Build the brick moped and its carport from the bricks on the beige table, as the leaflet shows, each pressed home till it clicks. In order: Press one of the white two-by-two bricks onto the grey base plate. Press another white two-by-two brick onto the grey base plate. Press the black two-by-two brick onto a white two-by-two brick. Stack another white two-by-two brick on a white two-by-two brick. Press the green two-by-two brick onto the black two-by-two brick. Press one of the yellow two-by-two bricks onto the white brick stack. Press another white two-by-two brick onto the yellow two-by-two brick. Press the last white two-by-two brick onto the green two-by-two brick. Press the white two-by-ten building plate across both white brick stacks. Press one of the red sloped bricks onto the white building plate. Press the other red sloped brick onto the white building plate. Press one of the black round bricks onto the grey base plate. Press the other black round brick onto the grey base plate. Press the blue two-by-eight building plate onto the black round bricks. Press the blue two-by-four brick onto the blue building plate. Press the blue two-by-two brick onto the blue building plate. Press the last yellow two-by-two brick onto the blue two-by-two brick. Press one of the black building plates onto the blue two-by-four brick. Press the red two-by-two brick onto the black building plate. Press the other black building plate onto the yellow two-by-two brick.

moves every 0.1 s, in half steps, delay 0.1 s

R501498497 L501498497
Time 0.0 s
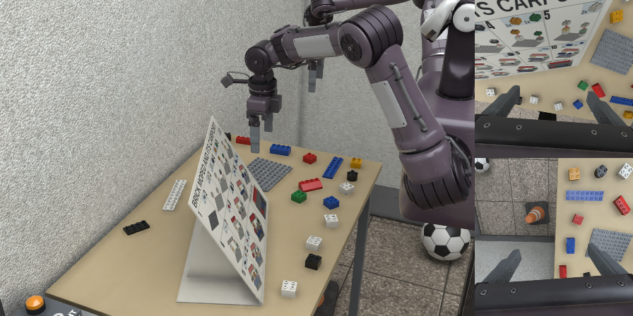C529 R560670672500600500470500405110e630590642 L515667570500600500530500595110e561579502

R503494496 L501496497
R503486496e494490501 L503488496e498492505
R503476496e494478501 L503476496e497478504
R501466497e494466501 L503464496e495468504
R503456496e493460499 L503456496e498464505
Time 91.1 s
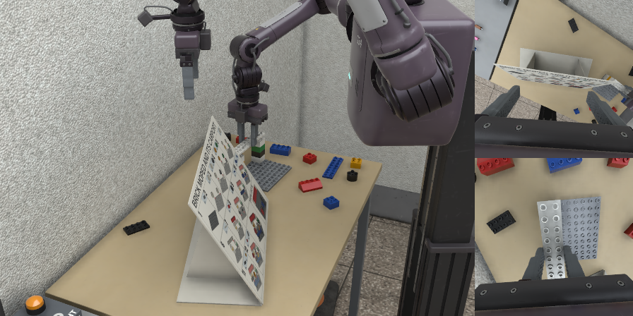C529 R506703636500600500586500449031e565599666 L476618539500600500501500600110e541531488

R504502499
R504506497
R502506498
R502504498
R502502498
R502500498
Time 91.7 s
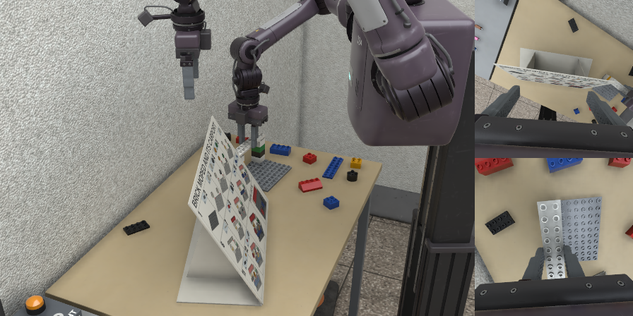C529 R507704636500600500586500449031e564599666 L476618539500600500501500600110e541531488

R502500498
R502502498
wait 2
R504506497
R504512497
R504518497
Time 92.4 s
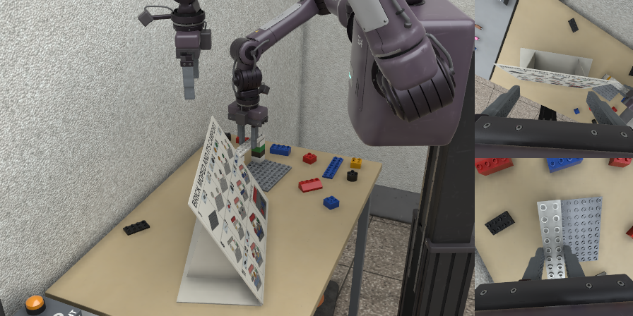C529 R506705636500600501586501449031e564599666 L476618539500600500501500600110e541531488

R504524497
R504524497
hold
hold
R504508497
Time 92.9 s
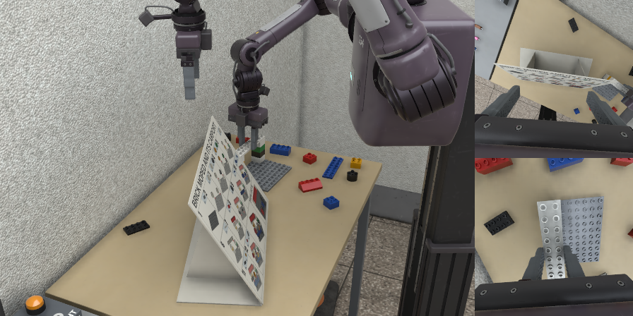C529 R506706636499600500586501449031e563599666 L476618539500600500501500600110e540531489

R504500497500500498518
hold
R504498497500500500500
hold
hold
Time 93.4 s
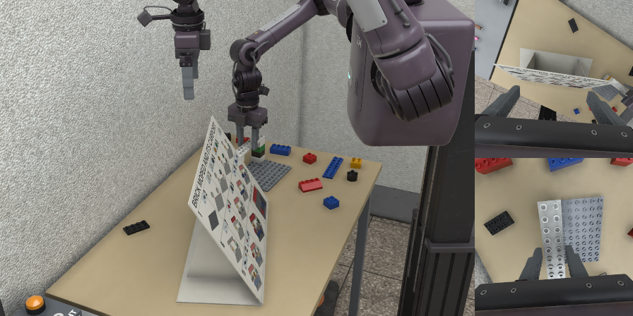C529 R506706636500600500586500449049e564599666 L476618539500600500501500600110e541531488

hold
R502496498
R504482497
R507464495500502500500
R522462487500510500500
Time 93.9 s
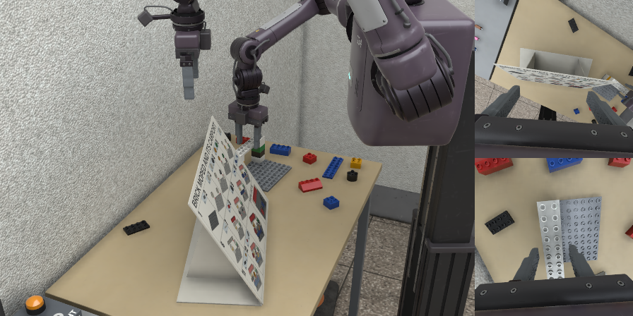C529 R507702636500600500586500449049e566599666 L476618540500600500501500600110e541531488

R543470476500516500500
R562486465500524500500
R577500457500532500500
R582512454500534500500
R582518454500534500500
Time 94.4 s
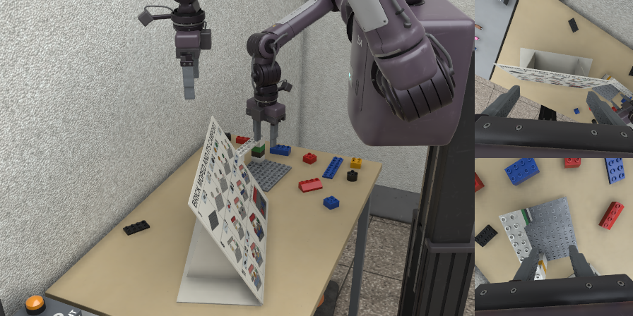C529 R524700626500600500571500429049e576597667 L476618539500600500501500600110e541531488

R580524454500534500500
R580530454500532500500
R580534454500532500500
R577538457500532500500
R565540462498526500500
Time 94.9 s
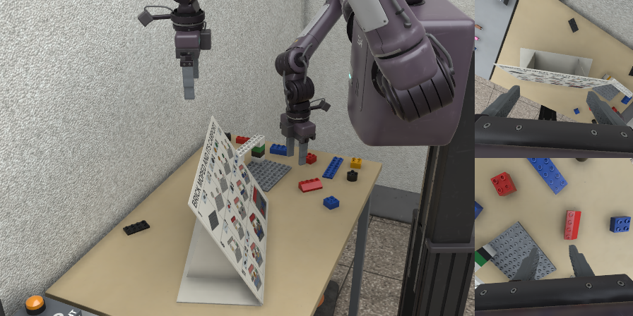C529 R545708614500600501545501411049e578598667 L476618539500600500501500600110e541531488

R552540470498520500500
R532536483500512500500
R515528492
R505514495500502500500
hold
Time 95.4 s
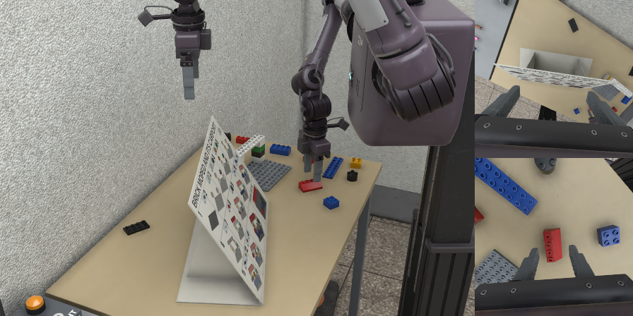C529 R553717610500600500535500407049e575601667 L476618539500600500501500600110e540531488

hold
R500510500
R498524500500498500500
R500532498
R500532498
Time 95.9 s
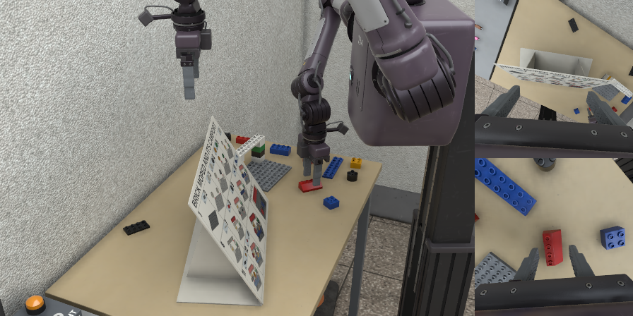C529 R552722610500600500536500407049e571603667 L476618539500600500501500600110e540531488

R500528498
R502520498
hold
hold
hold
